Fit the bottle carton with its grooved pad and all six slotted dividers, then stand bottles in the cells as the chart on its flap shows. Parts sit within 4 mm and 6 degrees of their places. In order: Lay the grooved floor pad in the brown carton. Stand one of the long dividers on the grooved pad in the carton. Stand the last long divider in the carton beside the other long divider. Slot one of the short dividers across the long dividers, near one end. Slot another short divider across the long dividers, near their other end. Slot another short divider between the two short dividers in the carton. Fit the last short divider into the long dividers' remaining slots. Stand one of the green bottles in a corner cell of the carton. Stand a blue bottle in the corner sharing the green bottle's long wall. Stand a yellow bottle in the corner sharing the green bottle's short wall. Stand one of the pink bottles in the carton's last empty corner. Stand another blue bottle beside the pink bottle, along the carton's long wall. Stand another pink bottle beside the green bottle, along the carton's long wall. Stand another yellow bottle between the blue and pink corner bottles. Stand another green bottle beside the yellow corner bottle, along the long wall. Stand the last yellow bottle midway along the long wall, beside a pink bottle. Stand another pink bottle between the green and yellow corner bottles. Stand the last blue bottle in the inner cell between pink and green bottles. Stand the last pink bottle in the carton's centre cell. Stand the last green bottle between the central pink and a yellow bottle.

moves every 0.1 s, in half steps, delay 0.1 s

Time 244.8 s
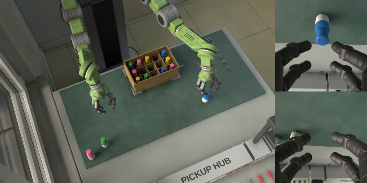C562 R445868421521592467587498549030t519477647i518523647m482523647r482476647e412844510 L578875448513594469592500539030t518523647i518477647m482476647r482524647e527823532

R452510414491536499500
R454508413491536499500
R457506414491536499500
R460506412492536501500
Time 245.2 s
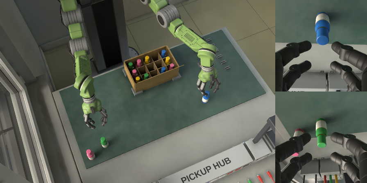C562 R434870401512590458597499524030t519477647i518523647m482523647r482476647e411841499 L578875448513594469592500539030t518523647i518477647m482476647r482524647e527823532

R464506411492534501500
R469504411492532501500
R473504422492530501500
R480502439494524500500
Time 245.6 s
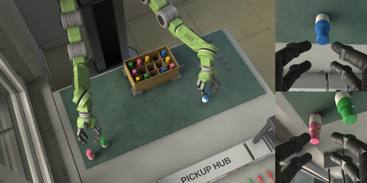C562 R426872380500588452600500499030t519477647i518523647m482523647r482476647e412833487 L578875448513594469592500539030t518523647i518477647m482476647r482524647e527823532

R486500460496516501500
R494498479496510501500
R498498494
hold
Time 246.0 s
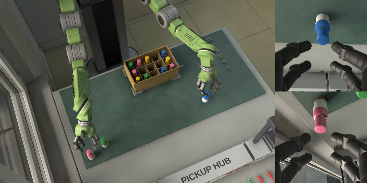C562 R424873372494587451599500487030t519477647i518523647m482523647r482476647e413825479 L578875448513594469592500539030t518523647i518477647m482476647r482524647e527823532

R501496502
R501498502 L499498503
hold
hold
R501498504 L500498504
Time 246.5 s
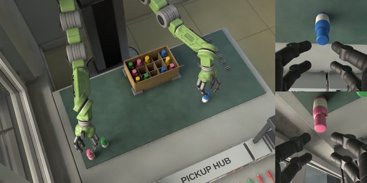C562 R424872372494587450599500487030t519477647i518523647m482523647r482476647e413825479 L578875448513594469592500539030t518523647i518477647m482476647r482524647e527823532

R501498504
hold
L501498502
hold
L499498503
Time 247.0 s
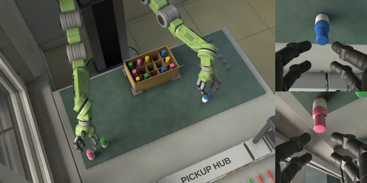C562 R424872372494587450599500487030t519477647i518523647m482523647r482476647e413825479 L579875448513594469592500539030t518523647i518477647m482476647r482524647e527823532

L498504501i500499500
L501518497
L502530495
L502540495
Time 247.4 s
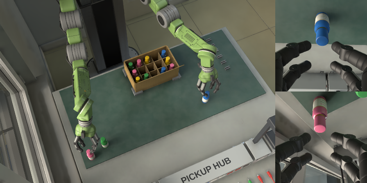C562 R424872372494587450599500487030t519477647i518523647m482523647r482476647e413825479 L579877447513594469592500539031t518523647i518477647m482476647r482524647e528823531

L502536495497502499500
L500528496
L501514497
hold
